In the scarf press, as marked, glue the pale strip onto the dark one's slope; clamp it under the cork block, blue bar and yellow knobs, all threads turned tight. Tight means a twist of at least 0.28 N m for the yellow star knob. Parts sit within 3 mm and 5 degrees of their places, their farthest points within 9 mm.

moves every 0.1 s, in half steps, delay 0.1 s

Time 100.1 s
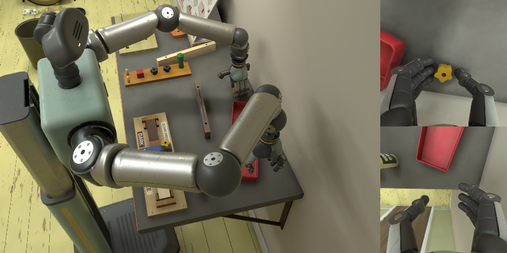C549 R547742414500600500595500531060t500461645i523538647m500538647r477538647e505659355 L540775542500600499465501594038t500529645i523473646m500473647r477473646e468679539

Lt500487496i500506498m500507498r500506498
Lt500477490i500511496m500513495r500510496
Lt500471486i500514495m500518493r500514495
L496496500t500476489m500520493
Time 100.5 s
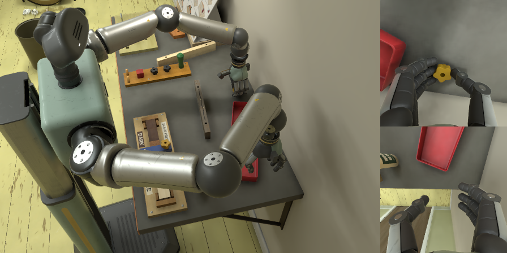C549 R547742414500600500595500531060t500461645i523538647m500538647r477538647e505659355 L540775542500600499465501594029t500521644i523481645m500475647r477481645e468679539

L496478500t500478490i500508498m500529490r500509498
L496456498t500480491i500505499m500532489
L486428487500496500500e492452502
L473406471500492500500t500481492i500502500
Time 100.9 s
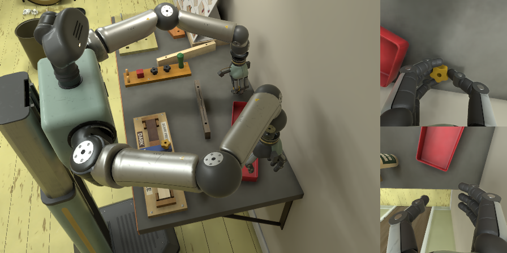C549 R547742414500600500595500531060t500461645i523538647m500538647r477538647e505659355 L540771542500600500465501594027t500516642i523490642m500471647r477487644e467676539

L454394444500484500500t500482492i500501500m500530490r500506498
L437394418500478500500t500483493i500500501m500528491r500505498e461416519
L425404405500474500500t500484494i500499501m500525493r500504499e460408507
L420416399500470502500t500485495i500498501r500503499e462416497
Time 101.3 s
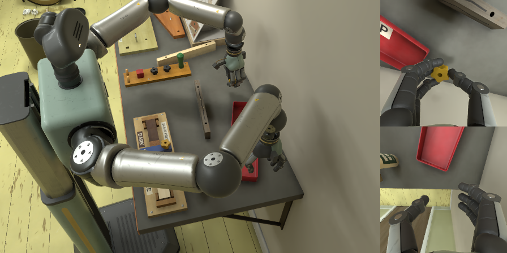C549 R547742414500600500595500531060t500461645i523538647m500538647r477538647e505660355 L532750530501600500455501590027t500517642i523490643m500472647r477488644e460660545

L420448399500470502500t500487495m500524492r500502499e474448497
L422476397500472502500t500488496i500498500m500520494r500502499e484466493
L424494399498472502500t500490497i500497501m500517496r500501500e492476488
L424500399498470500500t500491497i500497501m500518495r500501500e501486486
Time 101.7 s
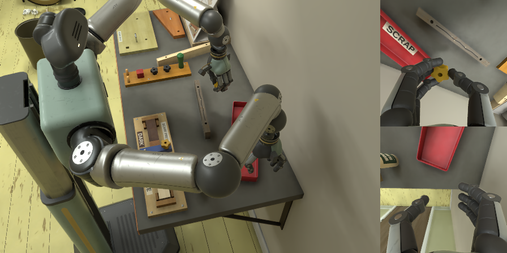C549 R547742414500600500595500531060t500461645i523538647m500538647r477538647e505660356 L514738508500600501437500578028t500518643i523490644m500472648r477487644e452646545

L420500397498470500500t500492497i500497501m500522493r500499500e511496484
L420498397498472500500t500490497i500500501m500524493r500501500e517500479
L422498399498472500500t500491498m500522494e523504469
L424498399498470502500i500501500m500521494e525502463
